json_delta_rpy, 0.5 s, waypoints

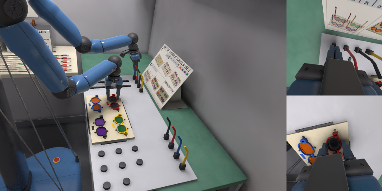R 452 70 843, 0 -1 -100, 100 -2 0, 48. L 662 329 893, 21 0 -98, 0 -100 0, 7. Base. Camera 253 -875 1503, 32 78 -54, 95 -30 13

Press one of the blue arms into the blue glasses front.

{"right": {"position": {"x": 0.1, "y": 0.0, "z": 2.7}, "rotation": {"roll": 0.7, "pitch": -0.1, "yaw": 0.0}, "grip": 0.14}, "left": {"position": {"x": -0.5, "y": 0.0, "z": 0.1}, "grip": 0.00}, "base": {"forward": 0.1, "left": -0.1, "turn_left": 0.0}}
